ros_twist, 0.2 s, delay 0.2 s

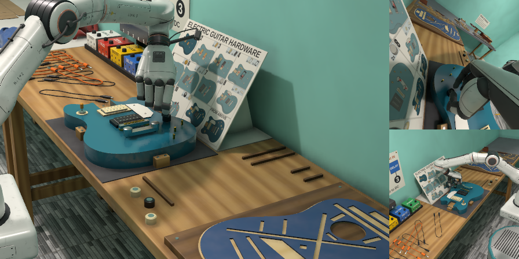R 621 210 868, -1 -3 -100, -42 -91 3, 3, tips 25 49 153, 26 84 155, 9 61 104, -14 57 93, -30 56 83. Base. Camera 3 -1236 1520, 40 82 -41, 90 -43 2

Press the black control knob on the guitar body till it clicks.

twist: {linear: {x: 0.000, y: 0.000, z: 0.000}, angular: {x: 0.00, y: 0.00, z: 0.00}}
gripper: {position: 0.000}
thumb: {thumb_x: -0.001, thumb_y: 0.014, thumb_z: -0.001}
index: {index_x: 0.003, index_y: -0.007, index_z: -0.002}
middle: {middle_x: 0.000, middle_y: 0.000, middle_z: 0.000}
ring: {ring_x: 0.000, ring_y: 0.000, ring_z: 0.000}
little: {little_x: 0.000, little_y: 0.000, little_z: 0.000}
cmd_vel: {linear: {x: 0.000, y: 0.000}, angular: {z: 0.00}}
